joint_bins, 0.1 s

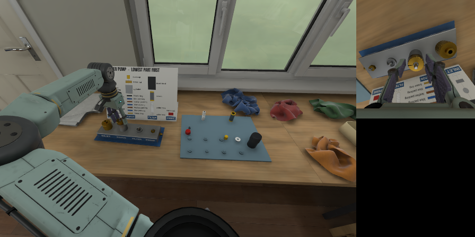R joints -83 109 101 80 70 83 -163, 656 406 839, 0 0 -100, 19 98 0, 47. Torso joints 587. Base. Camera 236 18 1321, 70 16 -69, 22 -98 0

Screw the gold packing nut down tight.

128 128 128 128 128 128 127 101 128 128 128 128
